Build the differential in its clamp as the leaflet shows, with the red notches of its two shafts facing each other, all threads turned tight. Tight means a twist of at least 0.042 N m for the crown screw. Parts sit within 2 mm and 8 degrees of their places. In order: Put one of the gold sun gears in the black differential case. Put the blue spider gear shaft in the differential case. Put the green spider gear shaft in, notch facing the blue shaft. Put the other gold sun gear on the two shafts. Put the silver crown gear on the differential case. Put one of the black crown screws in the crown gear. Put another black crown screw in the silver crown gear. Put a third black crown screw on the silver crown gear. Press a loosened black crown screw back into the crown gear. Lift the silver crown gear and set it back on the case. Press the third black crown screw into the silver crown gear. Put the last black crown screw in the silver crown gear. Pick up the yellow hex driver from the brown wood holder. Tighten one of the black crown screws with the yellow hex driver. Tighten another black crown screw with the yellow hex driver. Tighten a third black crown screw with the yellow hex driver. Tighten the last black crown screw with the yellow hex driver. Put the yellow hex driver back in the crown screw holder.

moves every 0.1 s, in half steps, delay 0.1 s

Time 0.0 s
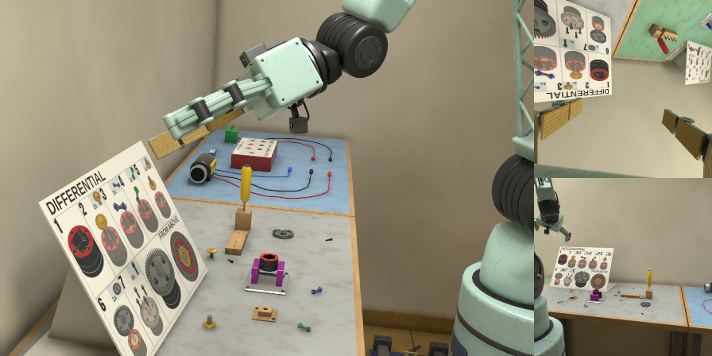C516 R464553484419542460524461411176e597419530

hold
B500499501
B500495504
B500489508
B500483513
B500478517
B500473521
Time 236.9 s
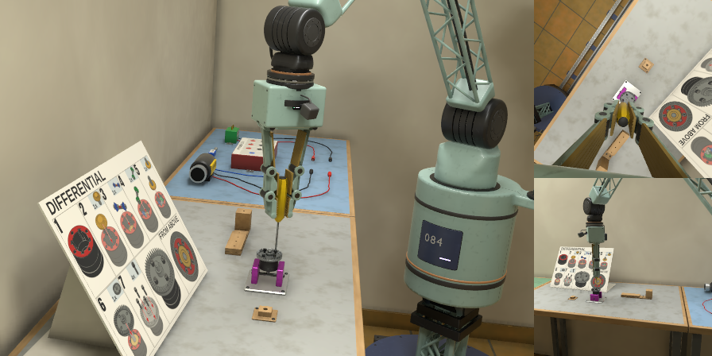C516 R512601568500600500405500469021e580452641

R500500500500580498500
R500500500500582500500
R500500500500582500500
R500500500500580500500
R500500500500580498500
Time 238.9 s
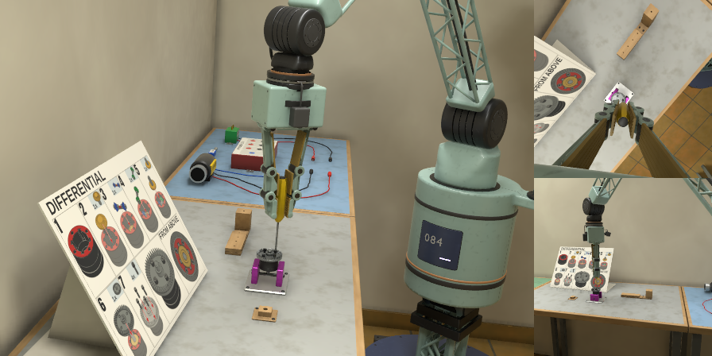C516 R512601568500600500594500533021e580453640

R500500500500582500500
R500500500500582500500
R500500500500572500500
R500496500500542500500
R500492500500506500500
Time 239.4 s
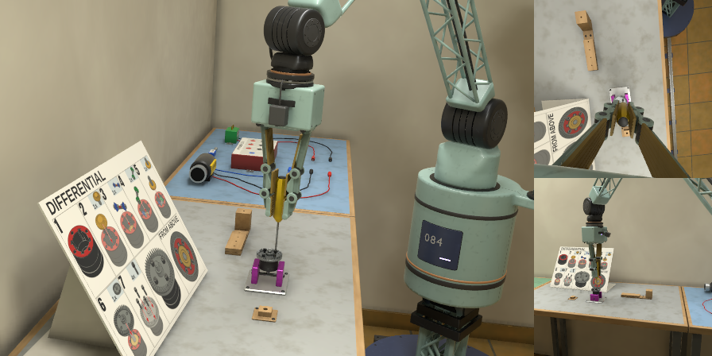C516 R512601568500600500591500459021e580452641

R500492500500464500500
R500496500500434500500
R500500500500424500500
R500500500500422500500
R500500500500422500500
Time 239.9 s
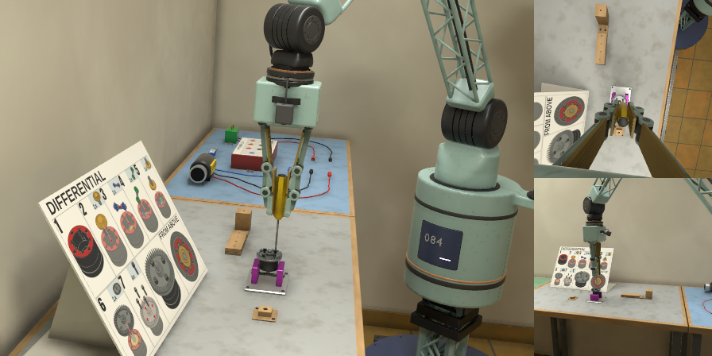C516 R512600568500600500600500494021e580452641

R500500500500422500500
R500500500500422500500
R500500500500422500500
R500500500500422500500
R500500500500420500500
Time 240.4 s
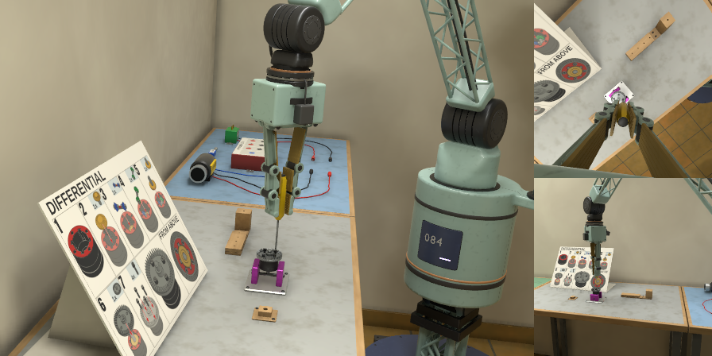C516 R512600568500600500582500558021e580452641

R500500500500420500500
R500500500500422500500
R500500500500422500500
R500500500500420500500
R500500500500420500500
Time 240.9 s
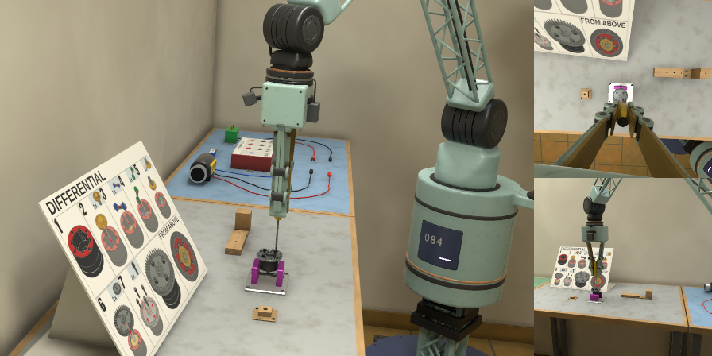C516 R512600568500600500519500598021e580452641

R500498500500422502500
R500498500500422502500
R500500500500420500500
R500502500502420500500
R500500500500422500500
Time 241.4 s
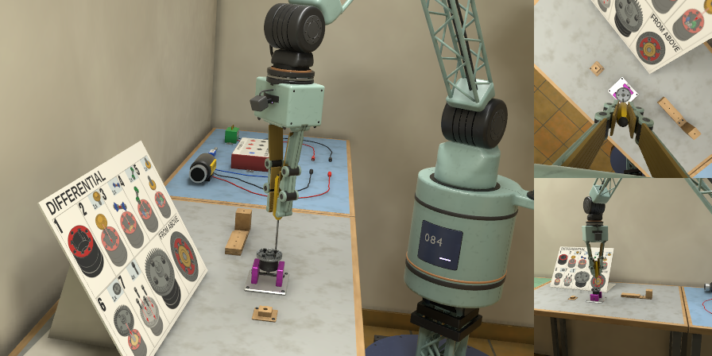C516 R512600568500600500440500580021e580452641

R500498500500422500500
R500500500500420500500
R500500500500420500500
R500500500500422500500
R500498500500422500500
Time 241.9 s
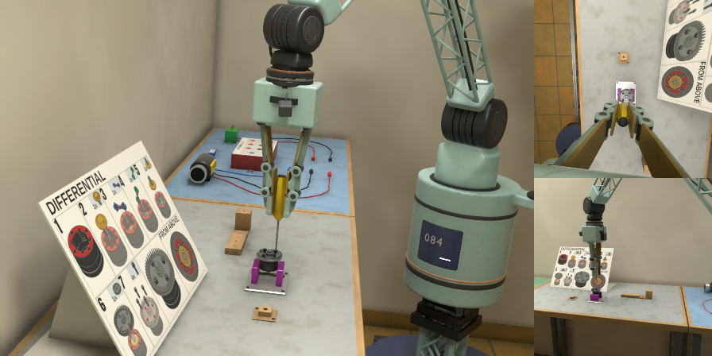C516 R512600568500600500401500516021e580452641

R500500500500420500500
R500500500500420500500
R500500500500422500500
R500500500500422500500
R500500500500420500500
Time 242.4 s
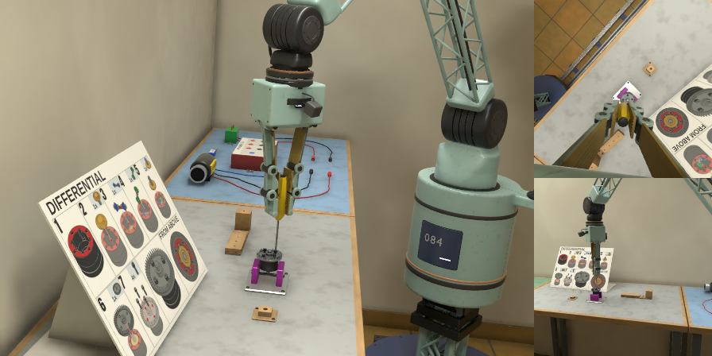C516 R512600568500600500417500444021e580452641

R500500500500420500500
R500500500500422500500
R500498500500422500500
R500500500500420500500
R500500500500428500500
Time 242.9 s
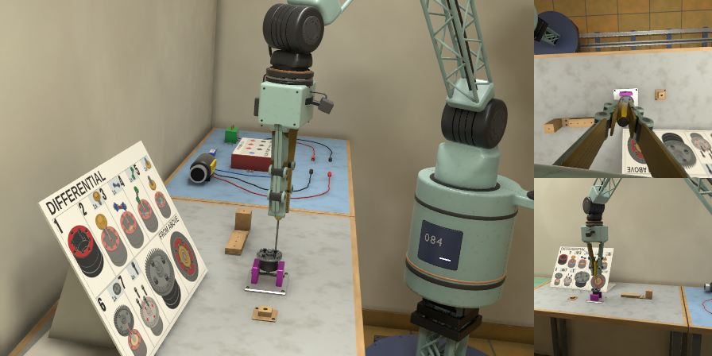C516 R512600568500600500479500402021e580452641

R500506500500458500500
R500508500
R500506500500498500500
hold
hold
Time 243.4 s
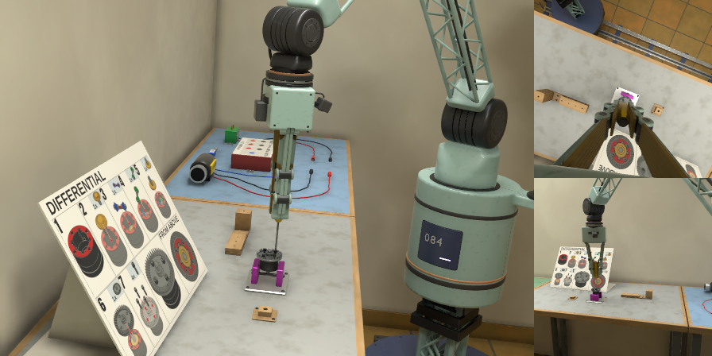C516 R512601568500600500514500401021e580453640

hold
R500502500
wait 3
R500502500500534500500
R500502500500568500500
R500500500500580502500
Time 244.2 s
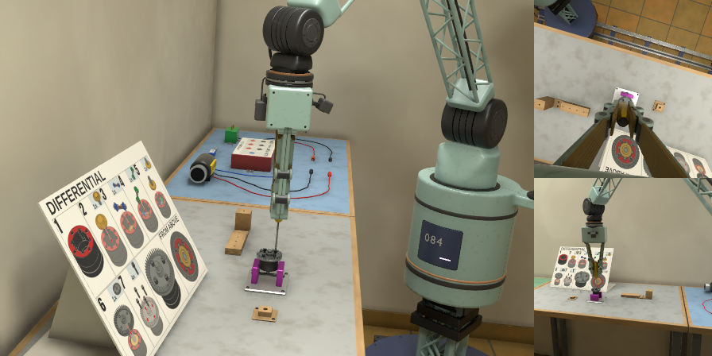C516 R512601568500600500496500400021e580453640

R500500500500580502500
R500500500500580500500
R500500500500578498500
R500500500500578500500
R500500500500578500500
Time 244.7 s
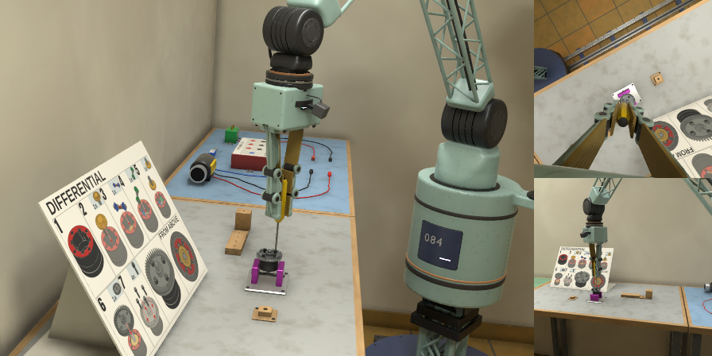C516 R512601568500600500428500430021e580453640

R500500500500578500500
R500500500500578498500
R500500500500580500500
R500500500500580500500
R500500500500578500500
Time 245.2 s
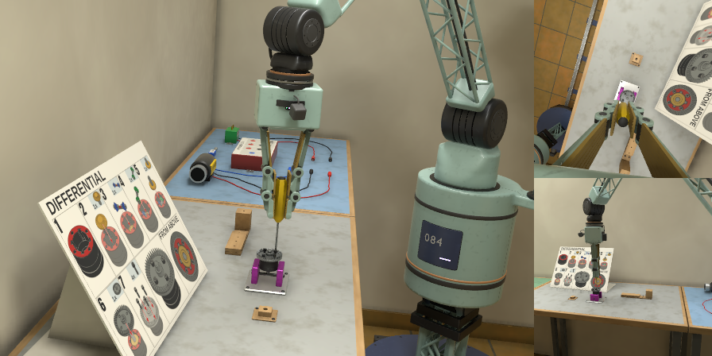C516 R512601568500600500400500499021e580453640

R500500500500578500500
R500500500500580500500
R500500500500580500500
R500500500500578500500
R500500500500578500500
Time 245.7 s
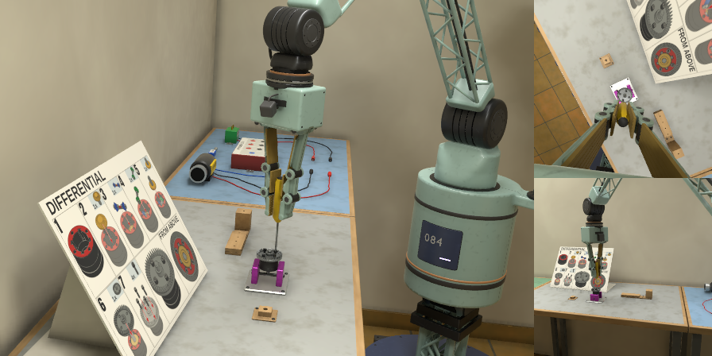C516 R512601568500600500422500563021e580453640

R500500500500580500500
R500500500500580500500
R500500500500578500500
R500500500500578500500
R500500500500580500500
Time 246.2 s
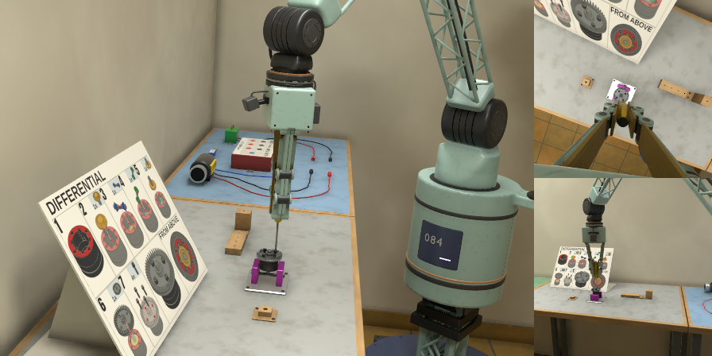C516 R512601568500600500486500599021e580453640

R500500500500580500500
R500500500500578500500
R500500500500578500500
R500500500500580500500
R500500500500580500500
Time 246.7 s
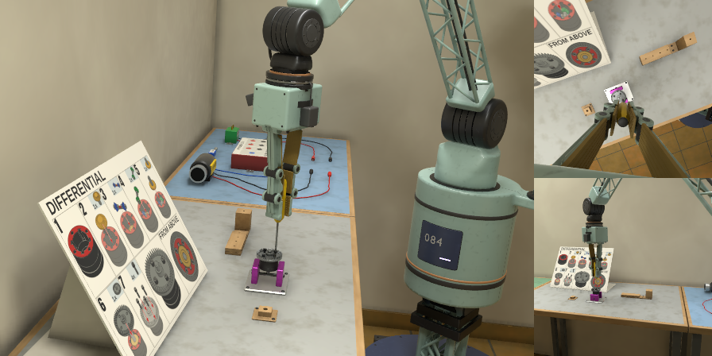C516 R512601568500600500565500576021e580453640

R500500500500580500500
R500500500500578500500
R500500500500578500500
R500500500500580500500
R500500500500580500500
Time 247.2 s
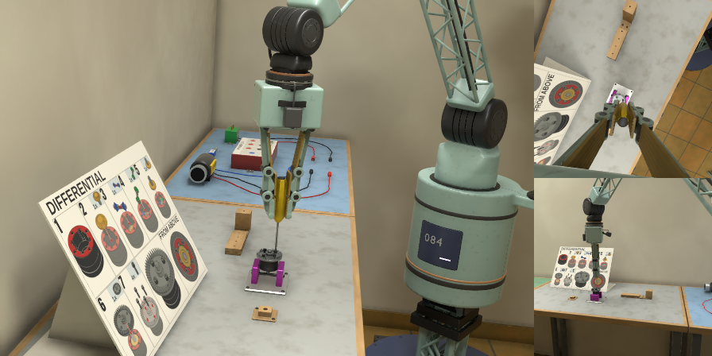C516 R512601568500600500598500518021e580453640

R500500500500578502500
R500500500500572502500
R500496500500546500500
R500492500500510500500
R500492500500468500500
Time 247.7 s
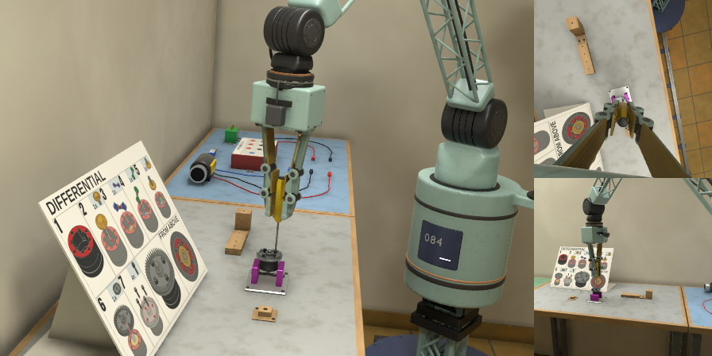C516 R512601568500600500589500454021e580453640

R500496500500436502500
R500500500500424500500
R502500500500422500500
R500500500500422500500
R500500500500422500500
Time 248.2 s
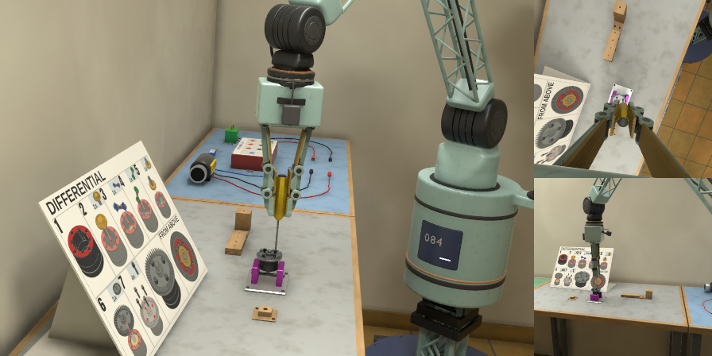C516 R512600568500600500599500515021e580452641

R498500500500422498500
R500500500500422498500
R500500500500422500500
R500500500500420502500
R500500500500420500500
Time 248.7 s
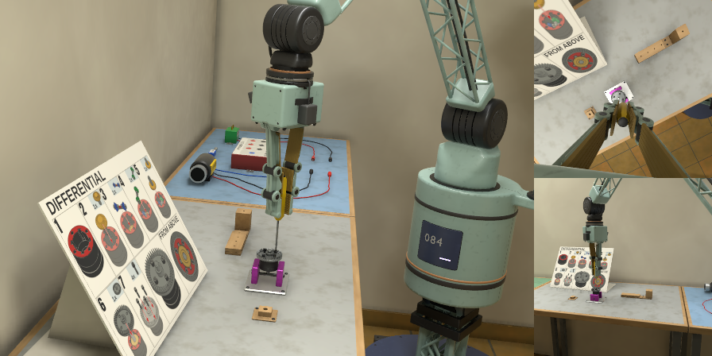C516 R512600568500600500562500578021e580452641

R500500500500422500500
R500500500500422500500
R500500500500420500500
R500500500500420500500
R500498500500422500500
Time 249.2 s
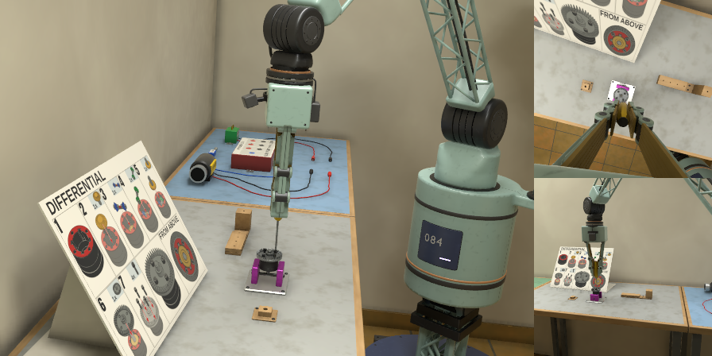C516 R512600568500600500490500600021e580452641

R500498500500422500500
R500500500500420500500
R500502500500420500500
R500500500500420500500
R500498500500422500500
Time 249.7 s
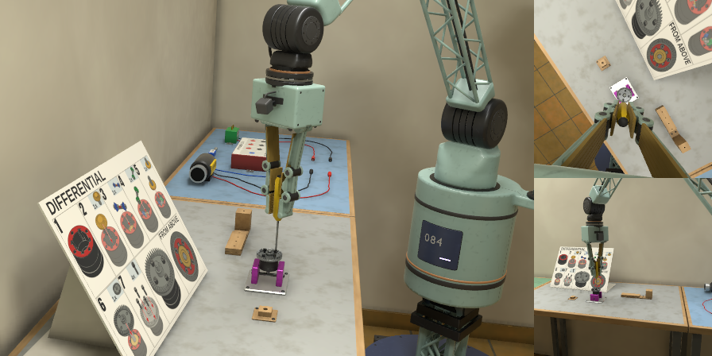C516 R512600568500600500424500565021e580452641

R500498500500422502500
R500500500500420502500
R502500500500420500500
R500500500500422500500
R500500500500422500500
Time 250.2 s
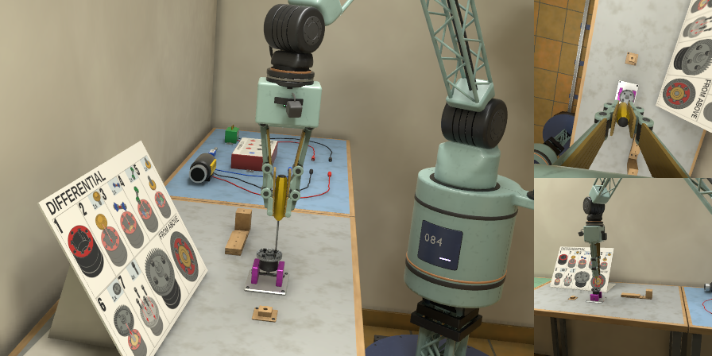C516 R512600568500600500400500495021e580452641

R500500500500420500500
R500500500500420500500
R500500500500420500500
R500500500500422500500
R500500500500422500500
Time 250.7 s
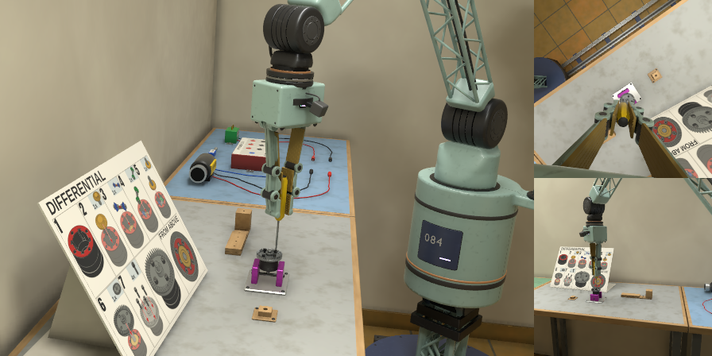C516 R512600568500600500426500433021e580452641

R500498500500420500500
R500500500500420500500
R500500500500422500500
R500500500500426502500
R500504500500454502500
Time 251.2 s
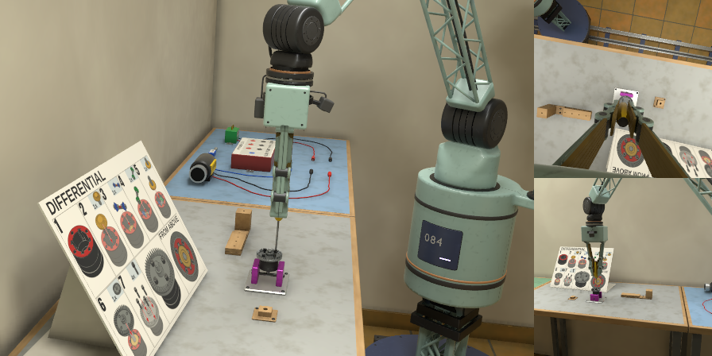C516 R512600568500600500500500400021e580452641

R500508500
hold
R500502500500500500500
hold
hold
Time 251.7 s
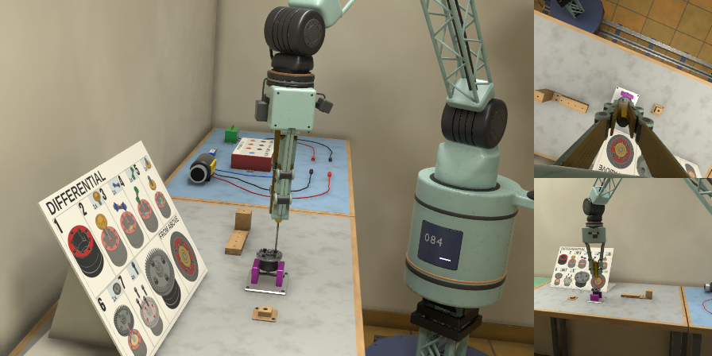C516 R512601568500600500513500401021e580453640

R500500500500534498500
R500500500500568498500
R500500500500578500500
R500500500500578500500
R500500500500580500500
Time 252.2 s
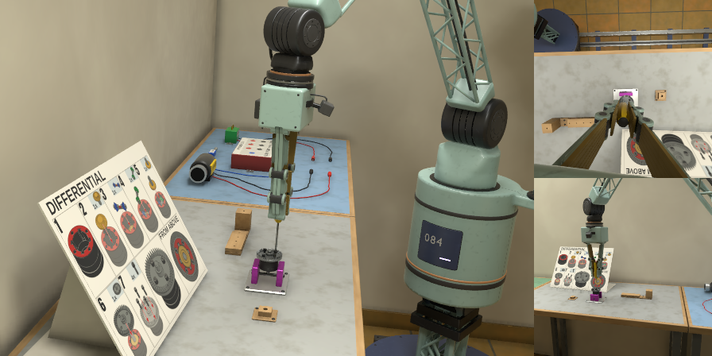C516 R512601568500600500466500406021e580453640

R500500500498578498500
R500500500498578500500
R500500500500580500500
R500500500500580498500
R500500500500578498500
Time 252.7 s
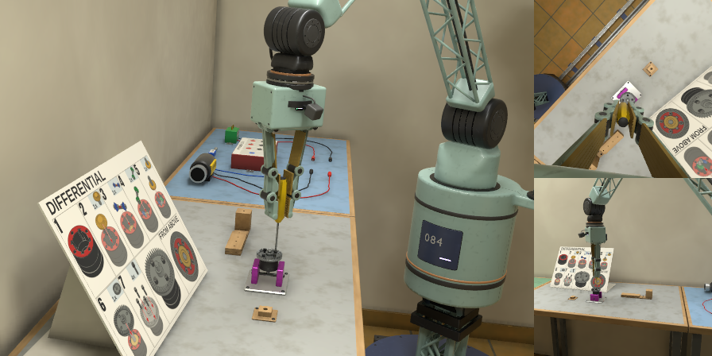C516 R512601568500600500410500456021e580452641

R500500500500578500500
R502500500500578500500
R500500500500578500500
R500500500498578500500
R500500500500578498500
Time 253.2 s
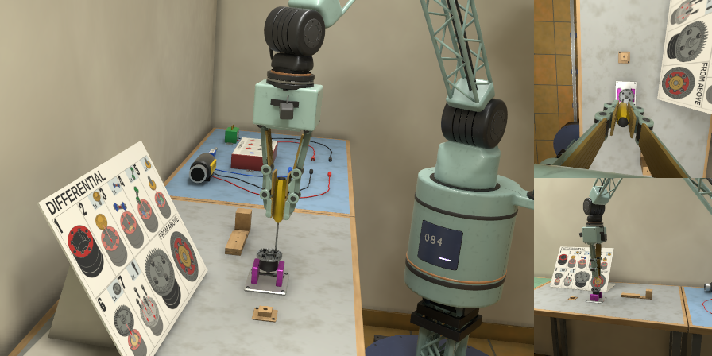C516 R512601568500600500404500529021e580452640

R500500500500580498500
R500502500500580500500
R502502500500578500500
R500500500500578500500
R500500500500580498500
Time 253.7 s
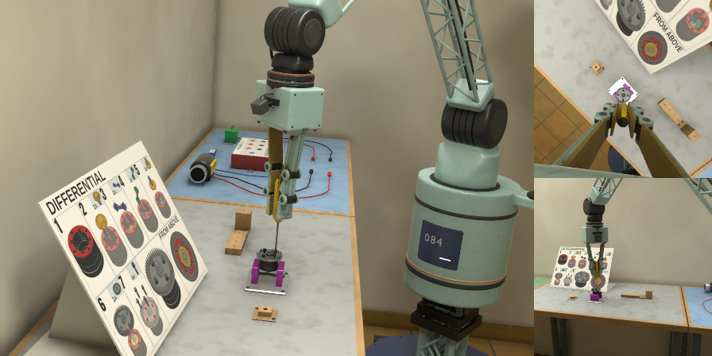C516 R512601568500600500444500583021e580452641

R500500500500580500500
R500500500500580500500
R500500500500578500500
R500500500500578498500
R500500500500580500500
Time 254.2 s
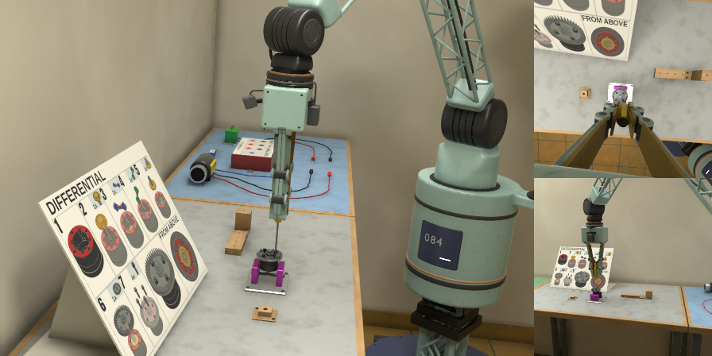C516 R512601568500600500517500599021e580453640

R500500500500580500500
R500500500500578500500
R500500500500578500500
R500500500500580500500
R500500500500580500500
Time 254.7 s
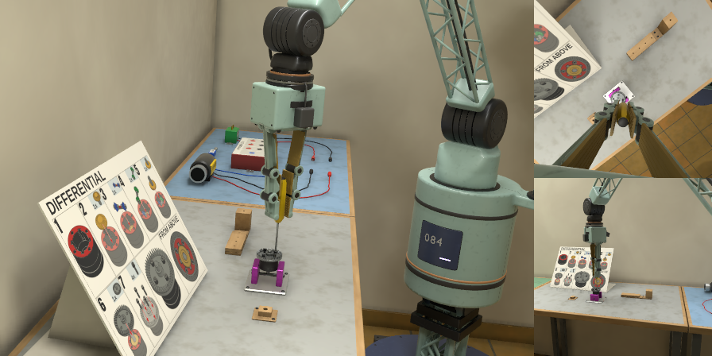C516 R512602568500600500585500553021e580453640

R500500500500578500500
R500500500500578500500
R500500500500580500500
R500500500500580500500
R500500500500574500500
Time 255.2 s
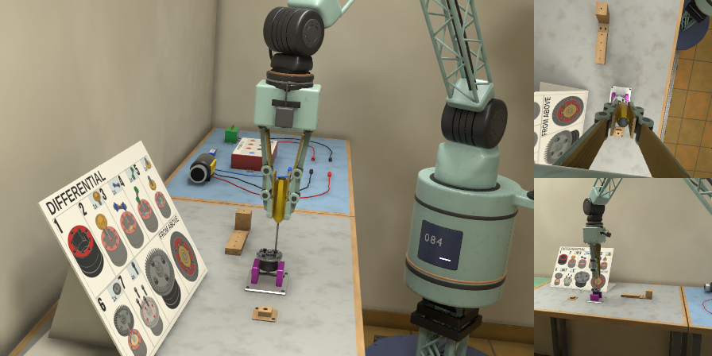C516 R512602568500600500598500480021e580453640

R500496500500544500500
R500492500500510500500
R500492500500468500500
R500496500500436500500
R500500500500424500500
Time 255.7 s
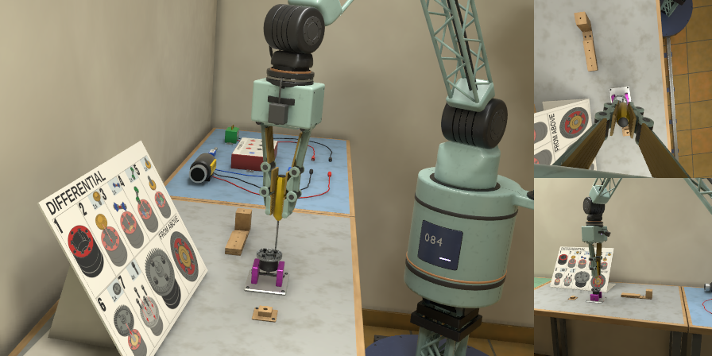C516 R512600568500600500595500470021e580452641

R500500500500422500500
R500500500500422500500
R500500500500422500500
R500500500500422500500
R500500500500422500500
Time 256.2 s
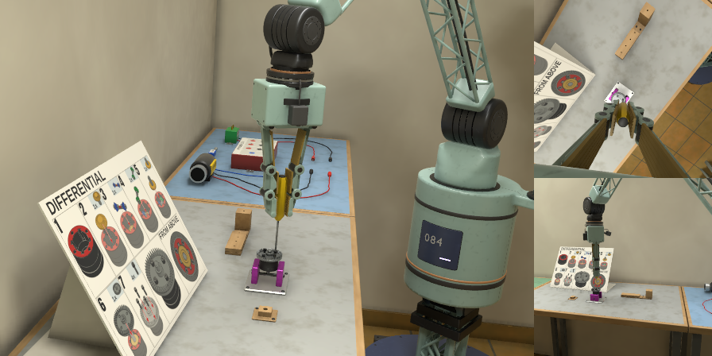C516 R512600568500600500590500543021e580452641

R500500500502420500500
R500500500502420500500
R502500500500422500500
R502500500500422500500
R500498500500422500500
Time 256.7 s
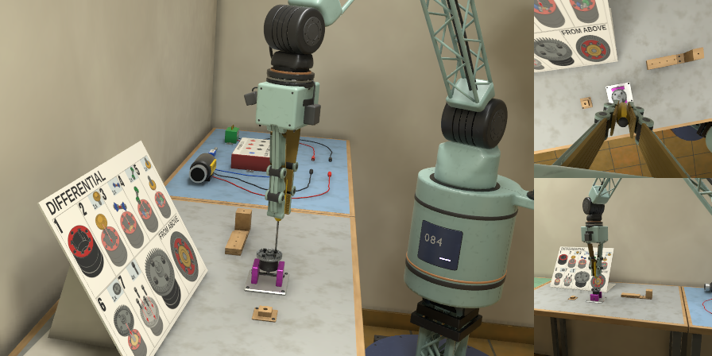C516 R513601568500600500535500593021e580452640

R498500500500420500500
R500500502500420500500
R500500500500422500500
R500498500500422500500
R500500500500420500500
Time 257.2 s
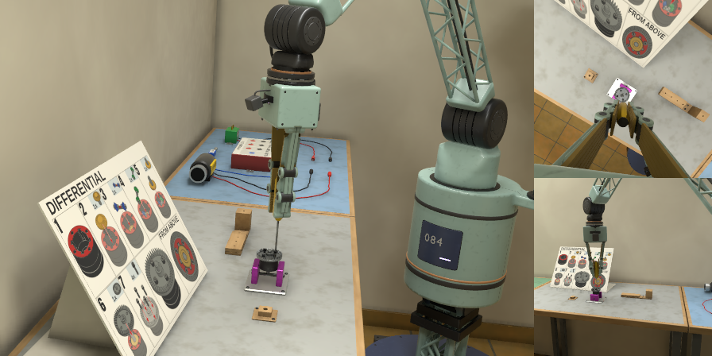C516 R512600568500600500461500592021e580452641

R500500500500420500500
R500500500500422500500
R500500500500422500500
R500500500500420500500
R500500500500420500500
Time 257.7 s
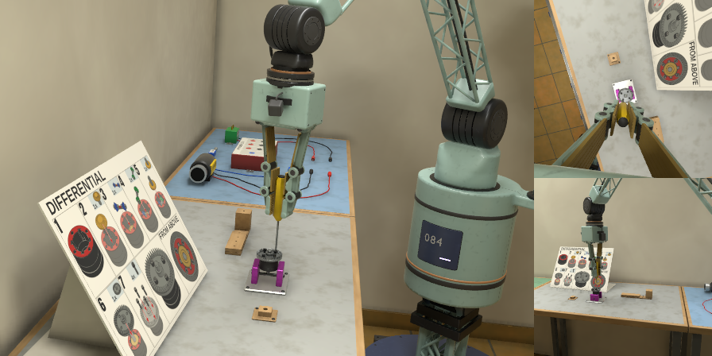C516 R512601568500600500408500540021e580452641

R500500500500422500500
R500500500500422500500
R500498500500420500500
R500498500500420500500
R500500500500420500500
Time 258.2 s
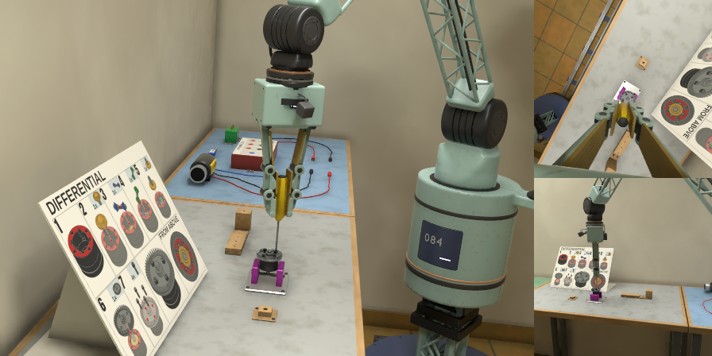C516 R512600568500600500406500465021e580452641

R500500500500420500500
R500500500500422500500
R500500500500422500500
R500500500500420500500
R500500500500420500500
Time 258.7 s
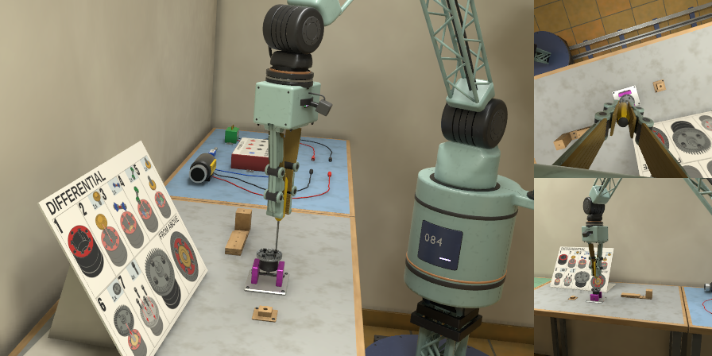C516 R512600568500600500450500414021e580452641

R500500500500422500500
R500500500500428500500
R500504500500454500500
R500508500
hold
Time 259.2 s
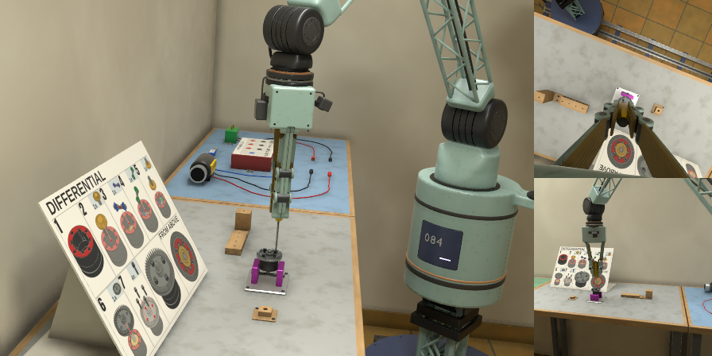C516 R512601568500600500513500401021e580453640

R500502500500500500500
hold
hold
R500500500500534500500
R500500500500568500500
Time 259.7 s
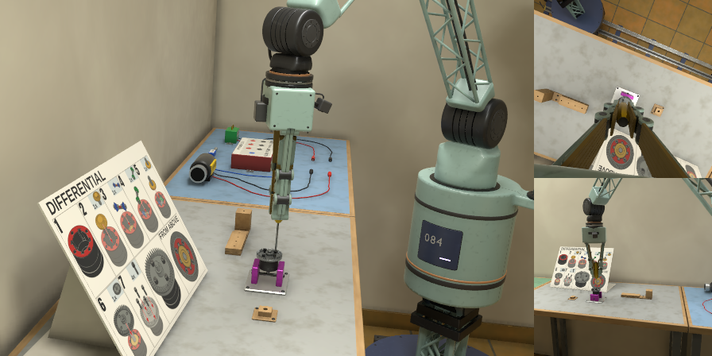C516 R512602568500600500510500401021e579453640

R500500500500580500500
R500500500500578500500
R500500500500578500500
R500500500500578500500
R500500500500578500500
